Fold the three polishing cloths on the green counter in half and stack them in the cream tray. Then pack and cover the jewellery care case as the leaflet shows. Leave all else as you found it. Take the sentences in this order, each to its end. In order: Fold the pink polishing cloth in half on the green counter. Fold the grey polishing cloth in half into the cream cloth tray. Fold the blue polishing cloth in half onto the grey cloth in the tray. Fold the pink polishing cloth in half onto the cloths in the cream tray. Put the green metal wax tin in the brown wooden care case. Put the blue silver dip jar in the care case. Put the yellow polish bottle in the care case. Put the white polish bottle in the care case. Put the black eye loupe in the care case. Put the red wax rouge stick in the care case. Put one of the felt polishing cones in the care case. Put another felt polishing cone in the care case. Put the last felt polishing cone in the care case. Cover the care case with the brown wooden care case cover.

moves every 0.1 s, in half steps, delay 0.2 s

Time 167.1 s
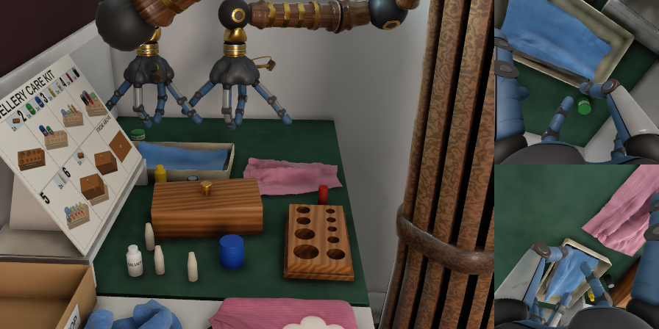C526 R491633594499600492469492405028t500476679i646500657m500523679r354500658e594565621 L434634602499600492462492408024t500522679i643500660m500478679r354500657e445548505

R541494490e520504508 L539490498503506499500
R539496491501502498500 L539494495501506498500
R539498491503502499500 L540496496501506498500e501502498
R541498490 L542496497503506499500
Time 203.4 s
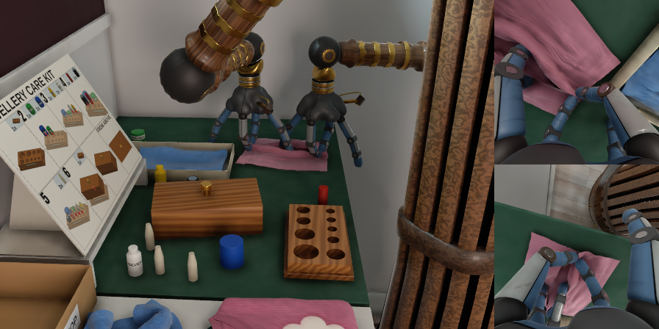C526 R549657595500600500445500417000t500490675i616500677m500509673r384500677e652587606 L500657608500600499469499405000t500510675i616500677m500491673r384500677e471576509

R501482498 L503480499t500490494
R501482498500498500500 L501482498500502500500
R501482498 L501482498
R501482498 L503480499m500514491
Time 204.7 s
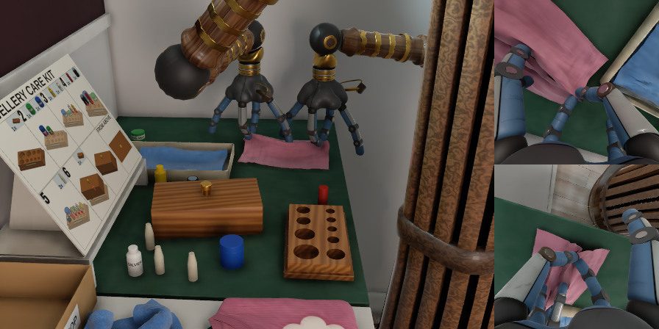C526 R549649595500600500446500416000t500490675i616500677m500509673r384500677e652586608 L500649608500600499466499406000t500510675i616500677m500491673r384500677e468574509

R503476499 L501476498501500498500
R503466499 L501466498
R503460499500498500500 L501458498
R502454501 L501452498500502500500e485482508
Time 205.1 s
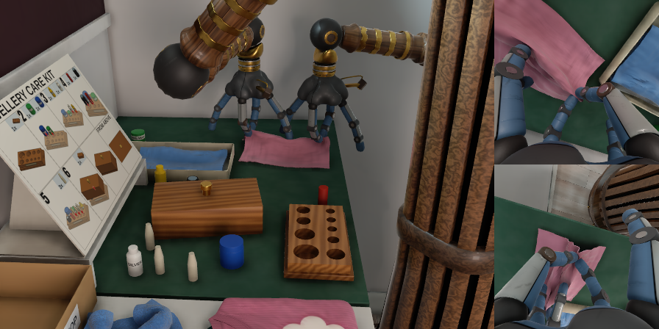C526 R549645595500600500446500416000t500490675i616500677m500509673r384500677e652586609 L500645608500600500466500406000t500510675i616500677m500491673r384500677e468574509

R501452503500498500500e488484523 L501450498e482480509
R499450502500496500500e483472545 L498450499500502500500
R495450504500496500500e480462557 L496448500500502500500
R493448505500496500500e476456560 L490448502500502500500
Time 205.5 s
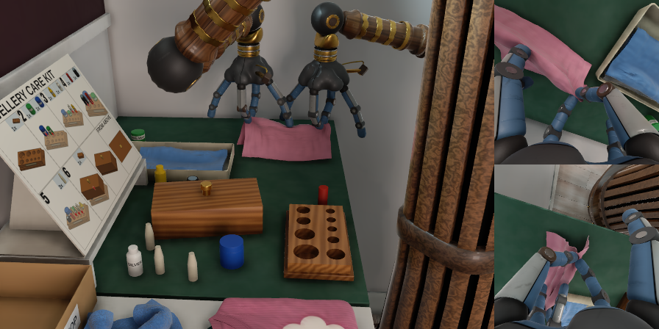C526 R549635595500600500448500415000t500490675i616500677m500509673r384500677e650584612 L500635608500600500465500406000t500510675i616500677m500491673r384500677e465571510

R490450506500496500500e472452560 L486450502500502500500
R485454508500496500500e471450557 L484454501
R483464507500494500500e470450554 L482464500
R480470508e469448551 L478472500
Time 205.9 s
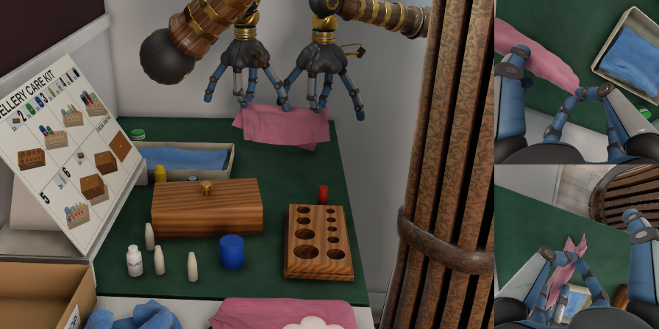C526 R547625597500600500450500413000t500490675i616500677m500509673r384500677e645575624 L498625608500600500464500407000t500510675i616500677m500491673r384500677e461567511

R476476508498496499500e465446550 L470476501
R469478509498494499500e461446545 L464478500
R461480509499494502500e458462530 L459480501
R456480511499494502500 L453480500500498500500
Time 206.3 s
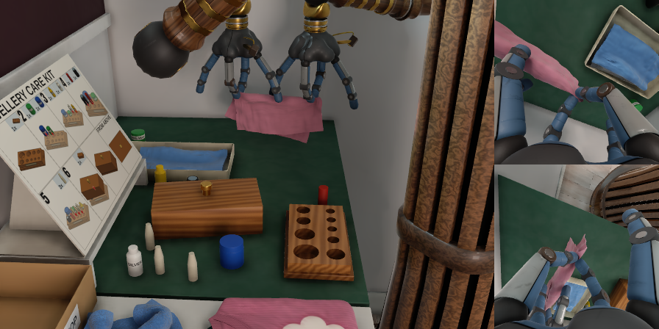C526 R542619599500600500453500412000t500490675i616500677m500509673r384500677e638563636 L492619609500600500464500407000t500510675i616500677m500491673r384500677e458564511

R452482509500494500500 L451484499
R451486508500494500500 L448488500500498500500
R451490508499494502500 L447490502502496501500
R451492508501494503500 L450490501
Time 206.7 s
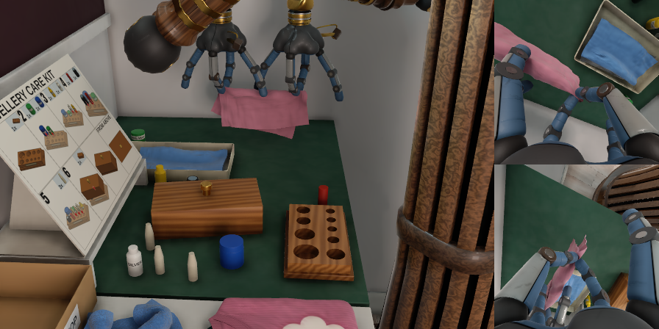C526 R531614601501600500458500409000t500490675i616500677m500509673r384500677e628557640 L481615609501600500465500406000t500510675i616500677m500491673r384500677e455561510

R453494505502494501500 L453494500499498502500
R456496502 L454496499499498502500
R456498502499496502500 L454498499e488484496
R456498502499494502500 L456498498500498500500e488482498
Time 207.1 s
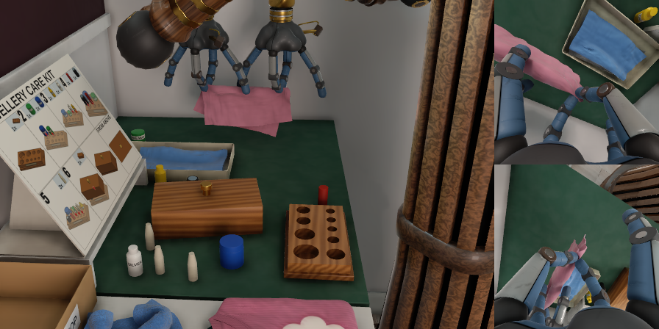C526 R521613603501600500462500408000t500490675i616500677m500509673r384500677e617553640 L470613610500600500466500406000t500510675i616500677m500491673r384500677e452558508

R456498502501494503500 L456498498500496500500
R456500502501496503500 L456498498
R456500502499496502500 L455498495499498502500
R456498502499494502500 L454498494499498502500
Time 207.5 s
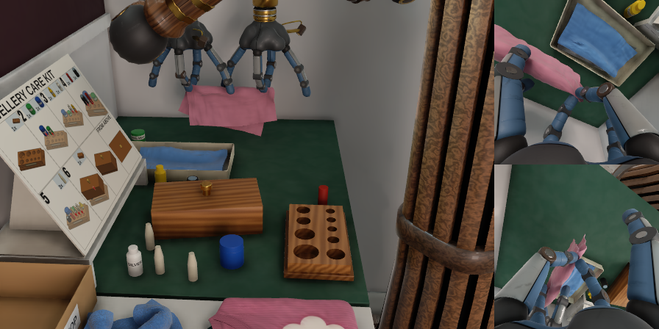C526 R509613603501600500466500406000t500490675i616500677m500509673r384500677e608551639 L458613609501600500469500405000t500510675i616500677m500491673r384500677e450555506

R455498504 L453498496499496502500
R458496503499496502500 L455498495
R461496502499496502500 L462498496
R466498500499496502500 L469498495500498500500
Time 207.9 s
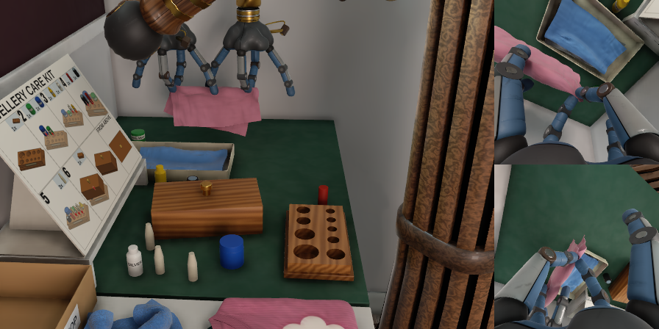C526 R499613604501600499469499405000t500490675i616500677m500509673r384500677e599548637 L447613609500600499470499404000t500510675i616500677m500491673r384500677e448553505

R477498501 L479496496
R488498501 L488496498
hold
R503498499 L501498498
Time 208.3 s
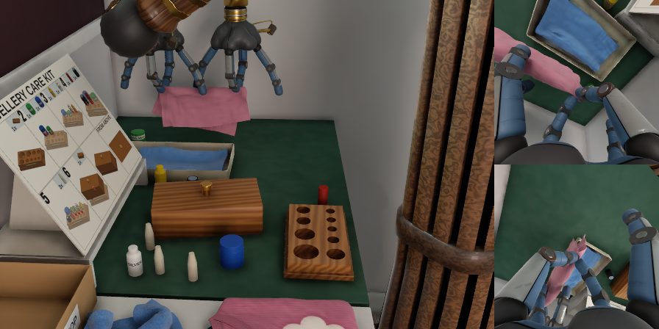C526 R491613605500600498471498404000t500490675i616500677m500509673r384500677e592546635 L441614608501600499471499404000t500510675i616500677m500491673r384500677e447551504

L503498499
hold
hold
hold
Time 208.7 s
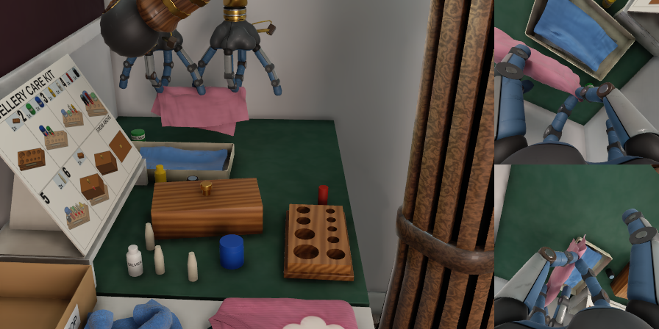C526 R491613605500600498471498404000t500490675i616500677m500509673r384500677e591546635 L440613608501600499471499404000t500510675i616500677m500491673r384500677e446551504

R504498500
hold
hold
hold
hold
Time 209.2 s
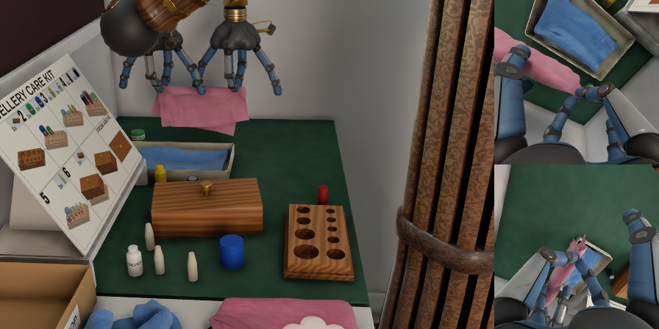C526 R491613605500600498471498404000t500490675i616500677m500509673r384500677e592546635 L440614608500600499471499404000t500510675i616500677m500491673r384500677e446551504

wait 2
R503498495 L503496495497500501500
R503498490 L503494490e494490503
R502496483497498501500 L502492483497500501500
R501496476493498501500e495498497 L499490475495500502500
R499496470493500501500 L500490469491500500500t500489493
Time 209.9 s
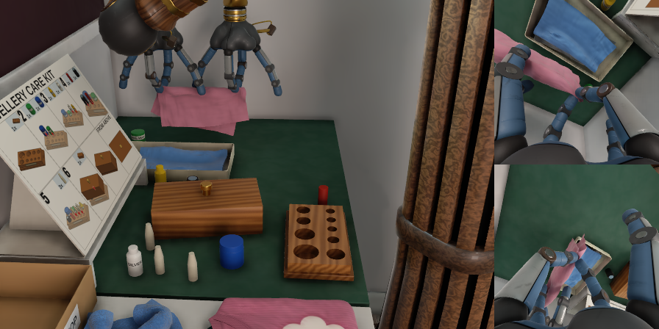C526 R491613603500600498471498404000t500490675i616500677m500509673r384500677e591546635 L440613606500600497471498404000t500510675i616500677m500491673r384500677e446550504

R500496469493500501500 L500492466491500500500
R500498466491500500500 L500492464491502500500e486480493
R500498466491500500500 L500492464491502500500e477464493
R500498466493500501500 L500492466490500502500e481470493
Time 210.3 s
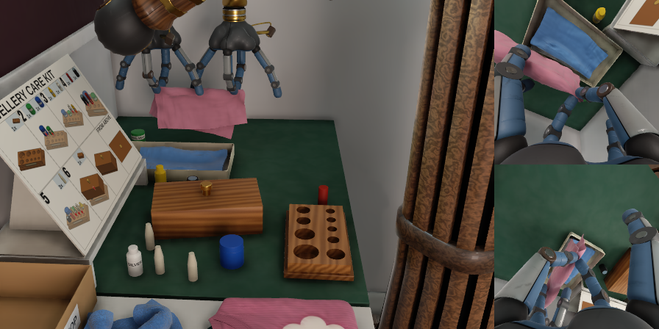C526 R491612597500600492472492404000t500490675i616500677m500509673r384500677e591547634 L439612599500600492471492405000t500510675i616500677m500491673r384500677e445549501

R500498466492500503500 L500494464490500502500e482470495
R500498466492500503500 L500496464491502500500e479462493
R501498467493500501500 L500496464489502499500e478456495
R500500466491500500500 L500498464489500499500e480458499
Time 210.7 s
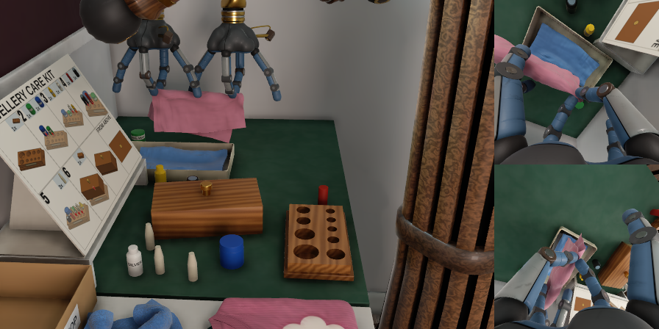C526 R490612590499599487472487405000t500490675i616500677m500509673r384500677e590549632 L439611592499599486471486405000t500510675i616500677m500491673r384500677e440543498

R499504468491500500500 L500500466491500500500e486470497
R500506469493500501500 L500500466491500500500e488470498
R501506467493500501500 L500500464489500499500e487464500
R501506467493500501500 L499502463489502499500e490474502
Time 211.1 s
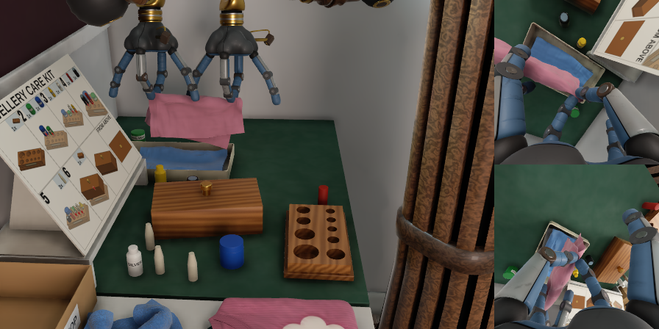C526 R489613582499598480472481406000t500490675i616500677m500509673r384500677e588551630 L438611583499598478470479407000t500510675i616500677m500491673r384500677e436534495

R500510466493500501500 L498504465491502500500
R499512468492500503500 L500506466491500500500
R499512470492500503500 L500506466488500501500e495484502
R500512473493500501500 L500508469490500502500e491472509
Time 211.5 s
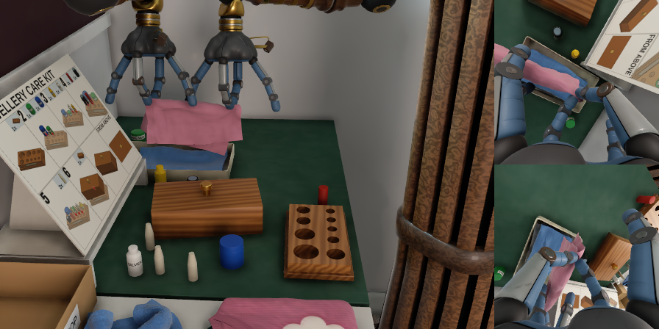C526 R489615575499597476472476407000t500490675i616500677m500509673r384500677e588554627 L437612576499596472469473409000t500510675i616500677m500491673r384500677e434529493

R501510476494500499500 L499506475493500501500e493476505
R502506483496500500500 L501504480494500499500e497490505
R504502488 L502500488
R503500495
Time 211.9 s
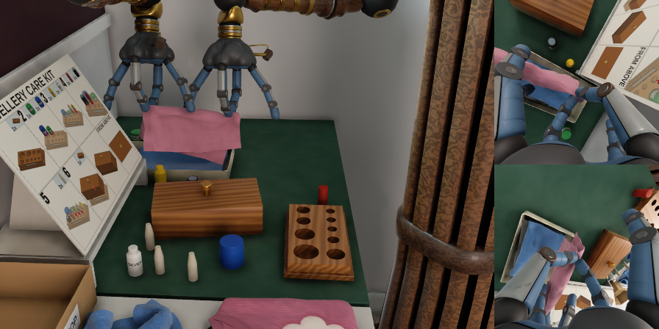C526 R488618568499595470472471409000t500490675i616500677m500509673r384500677e587557624 L437614569498594465469466411000t500510675i616500677m500491673r384500677e432525492

R504500497 L504498497
hold
L503498499
hold
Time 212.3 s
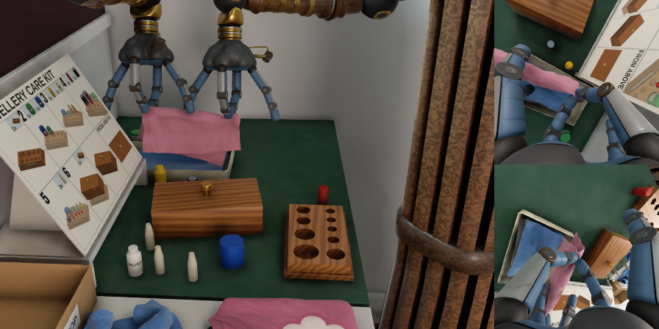C526 R488618567499595470472470409000t500490675i616500677m500509673r384500677e587558624 L437614568499593464469465411000t500510675i616500677m500491673r384500677e432525491

hold
hold
hold
hold
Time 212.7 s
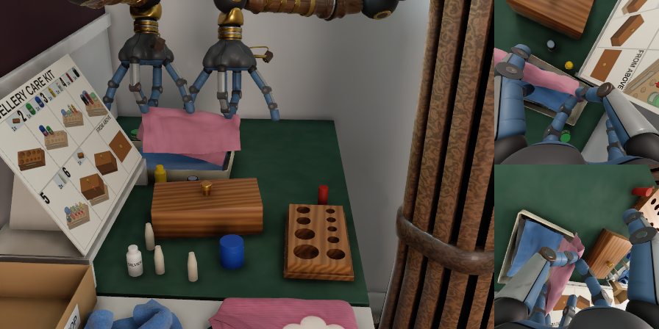C526 R488618567499595470472470409000t500490675i616500677m500509673r384500677e587558624 L437614568499593464469465411000t500510675i616500677m500491673r384500677e432525491

hold
hold
hold
hold
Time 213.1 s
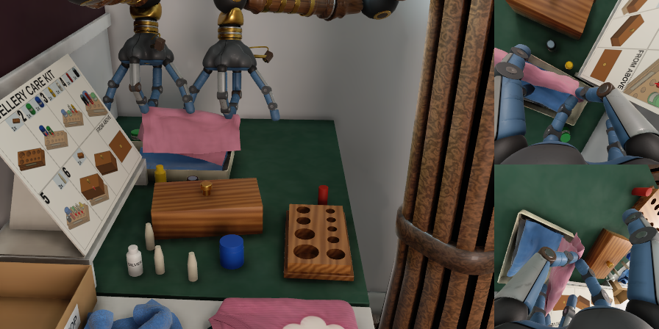C526 R488618567499595470472470409000t500490675i616500677m500509673r384500677e587558624 L437614568499593464469465411000t500510675i616500677m500491673r384500677e432525491

hold
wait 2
R503500499
R504502497 L503500499
R503506495 L503504499497502501500
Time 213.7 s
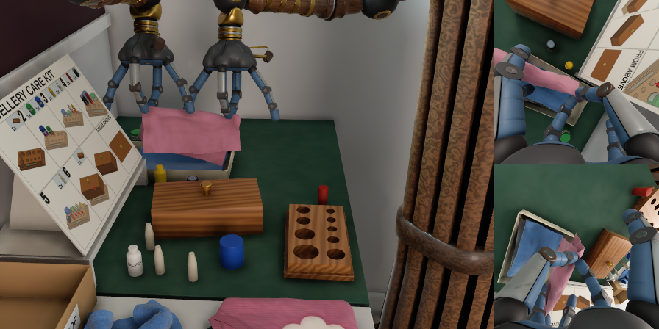C526 R488618567499595470472470409000t500490675i616500677m500509673r384500677e587558624 L437614568499593464469465411000t500510675i616500677m500491673r384500677e432525491

R503510495 L503506499
R502512496 L504506502
R501512498497500501500 L504506500
R503512499 L503508499
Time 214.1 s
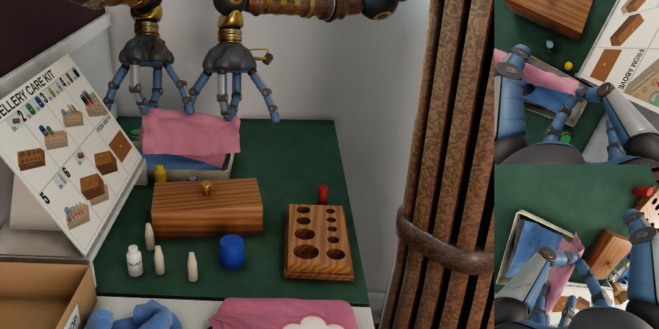C526 R488620567499595470472470409000t500490675i616500677m500509673r384500677e587559623 L437615568498593463468464412000t500510675i616500677m500491673r384500677e432525492

R504510500 L501508498
R503510504 L503506499498500499500
R501510507 L502506501
R499508511 L500508500
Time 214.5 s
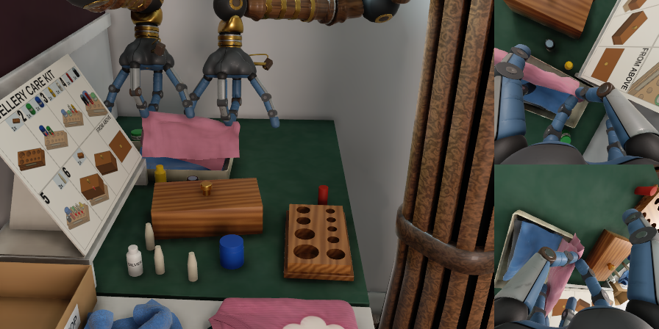C526 R488623566499595468472469409000t500490675i616500677m500509673r384500677e588560622 L437617568498593463468464412000t500510675i616500677m500491673r384500677e433526493

R498508512 L501510498
R498508512 L501508498
R498506512502500501500 L498508499
R498506512 L497508501
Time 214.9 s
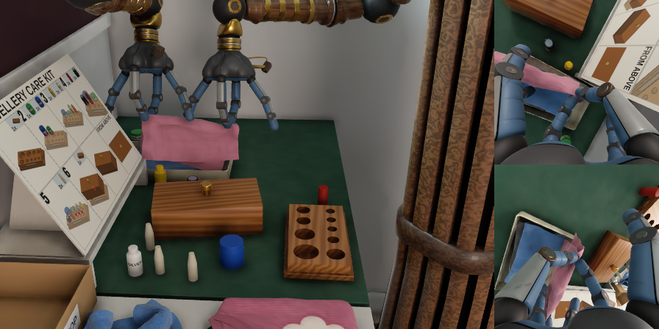C526 R487625569499595468472469409000t500490675i616500677m500509673r384500677e588560622 L436620568499593462468464412000t500510675i616500677m500491673r384500677e433527493

R496504512 L498506499
R493504510 L498504499
R491502509 L498504499
R491502509 L496502500
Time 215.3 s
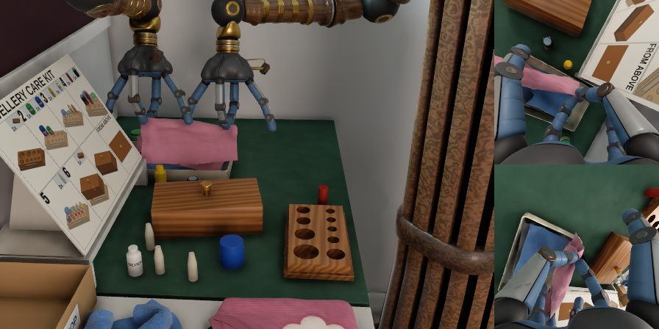C526 R486627572499595469472470409000t500490675i616500677m500509673r384500677e588560622 L435622568499593462468464412000t500510675i616500677m500491673r384500677e433528494

R491500509 L494502499
R489500508 L493500501
R487500507 L493500501
R487502507 L493500501
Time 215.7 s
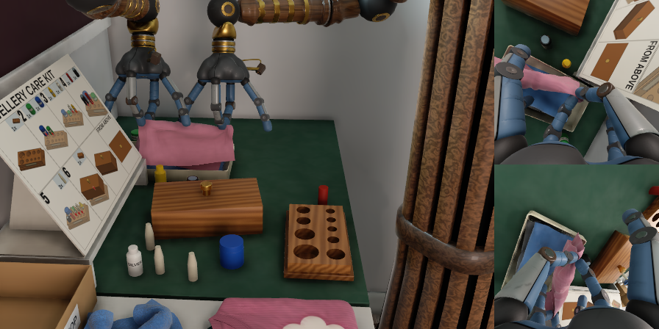C526 R483628574499595469472470409000t500490675i616500677m500509673r384500677e586559621 L434623568499593462468464412000t500510675i616500677m500491673r384500677e434529494

R489502508 L492500498
R491502504e485488499 L492500498
R494504503 L491500500
R496508503 L493502501
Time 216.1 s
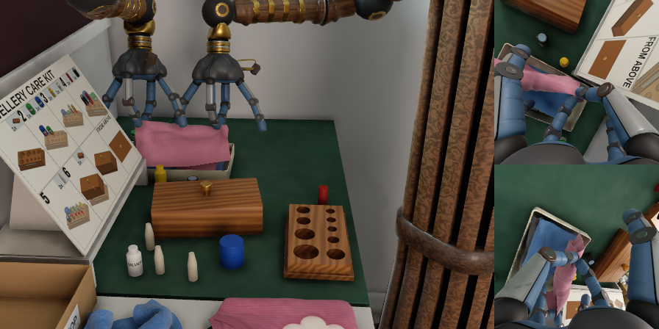C526 R480629576499595469472470409000t500490675i616500677m500509673r384500677e583558620 L431624568499593462468464412000t500510675i616500677m500491673r384500677e434529494

R498512504 L496502500
R498514504 L498502499
R499512502 L498504499
R500510500 L498506499
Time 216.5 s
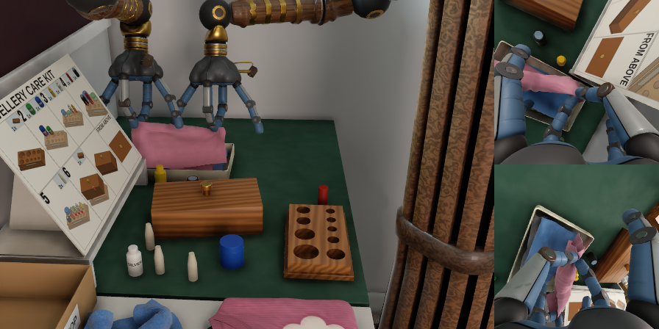C526 R478630576499595469472470409000t500490675i616500677m500509673r384500677e581557620 L429624568499593462468464412000t500510675i616500677m500491673r384500677e434529495

R501506498 L498506499e501498512
R504502493 L498506499
R504500488 L498506499
R502500483 L501508498
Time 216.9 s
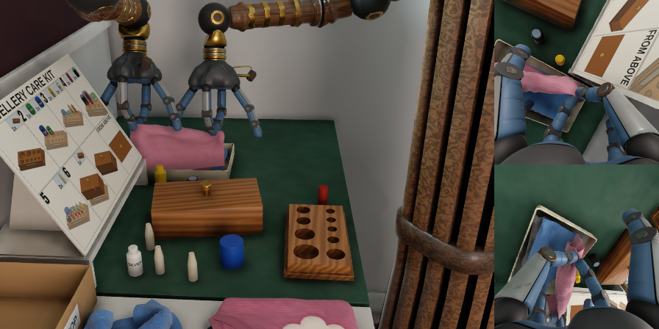C526 R477633577499595469472470409000t500490675i616500677m500509673r384500677e581558619 L428626568499593462468464412000t500510675i616500677m500491673r384500677e434529495

R501500480 L501506498
R503500481 L499506497
R502500483 L499504497
R502500488 L501502498
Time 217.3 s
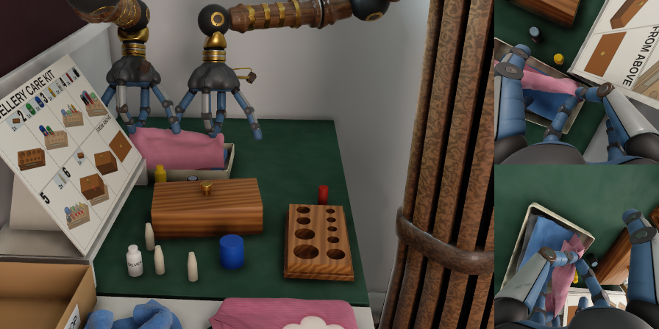C526 R477634573498595469472470409000t500490675i616500677m500509673r384500677e580558618 L427628568499593462468464412000t500510675i616500677m500491673r384500677e434530495

R504498493 L501500498
hold
R503498499
hold
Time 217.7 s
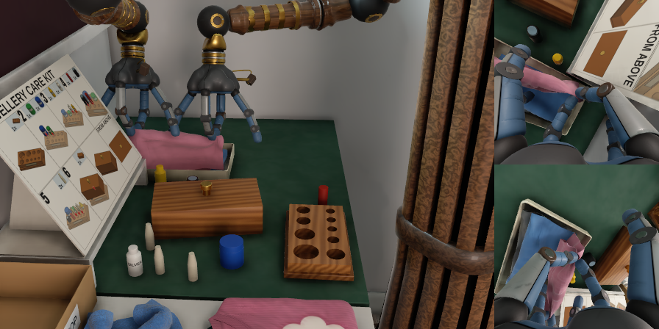C526 R477634571498595469472470409000t500490675i616500677m500509673r384500677e580559617 L427629568499593462468464412000t500510675i616500677m500491673r384500677e434530495

hold
R503498499
R502498496 L501498498501500503500
R498498495 L499498497
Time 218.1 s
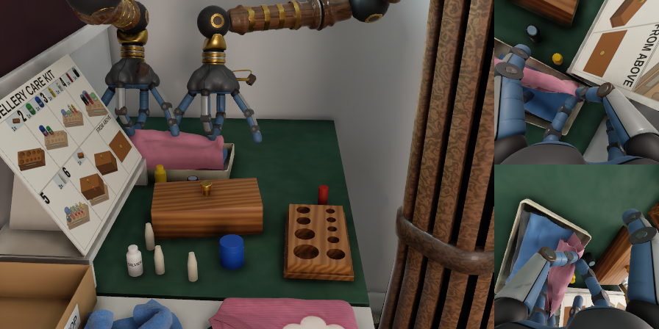C526 R477634571498595469472470409000t500490675i616500677m500509673r384500677e580559617 L427629568499593462468464412000t500510675i616500677m500491673r384500677e434530495

R497498494 L498500499
R495498493 L498502499
R493498492 L500506500
R493498492 L502506501
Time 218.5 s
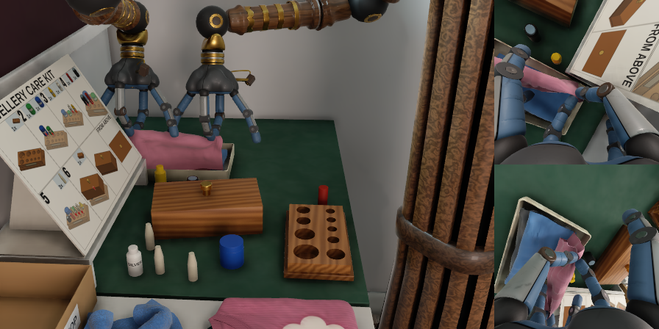C526 R476634570498595469472470409000t500490675i616500677m500509673r384500677e579559616 L426629567498593463469464412000t500510675i616500677m500491673r384500677e434530495

R493500492 L504506502
R493500492 L504506502
R495502493 L504506500
R500504496 L503506499
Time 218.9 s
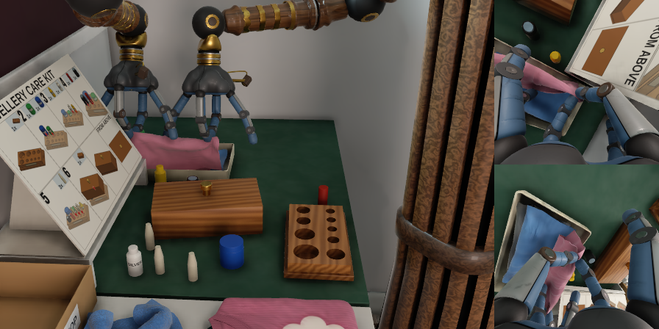C526 R474634568498595469472470409000t500490675i616500677m500509673r384500677e577558615 L425631568498593462469464412000t500510675i616500677m500491673r384500677e435531496

R503506499 L503506499
R504508502 L504506502
R503510504 L504504502
L503502499
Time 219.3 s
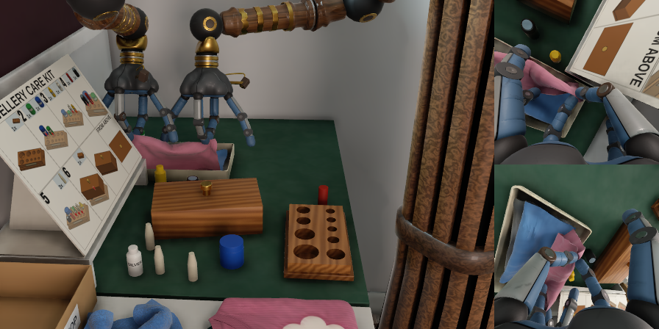C526 R473636567499595469472470409000t500490675i616500677m500509673r384500677e575558614 L426633568498593462469464412000t500510675i616500677m500491673r384500677e435532496

R504502502 L503500499
R503500499500500500500
R503500499
hold
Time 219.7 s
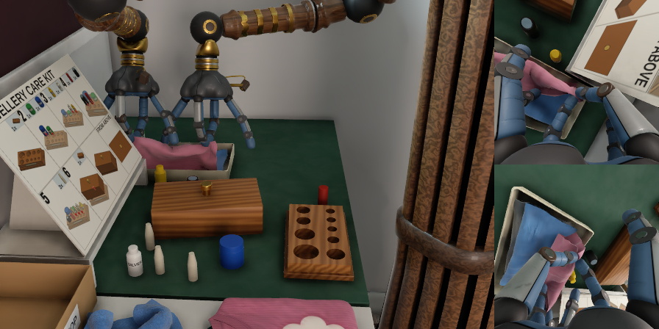C526 R473637568498595469472470409000t500490675i616500677m500509673r384500677e576558613 L426634568498593462469464412000t500510675i616500677m500491673r384500677e435533497

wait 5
R504498502
R504498505 L504500502
R505498507 L503504504
R504498509 L503508506501500498500
